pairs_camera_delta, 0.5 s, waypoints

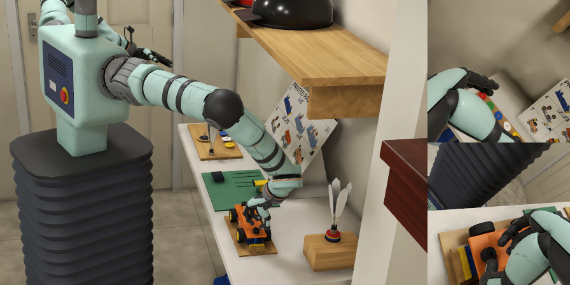R 120 235 1597, 5 94 35, -68 -22 70, 12, tips 14 22 90, 14 56 92, 6 37 63. L -190 -300 2160, 79 48 -37, -44 3 -90, 81, tips 13 10 103, 18 -89 104, 3 -89 105. Base. Camera 1747, 3 -91 -42

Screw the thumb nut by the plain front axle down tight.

R: position x=-1 y=+2 z=+2 rotation rx=+1.5 ry=-27.4 rz=-11.1 grip=+1 thumb thumb_x=+0 thumb_y=+0 thumb_z=+0 index index_x=+0 index_y=+0 index_z=+0 middle middle_x=+0 middle_y=+0 middle_z=+0 | L: position x=+0 y=+0 z=+0 | base forward=+0 left=+0 turn_left=+0.0
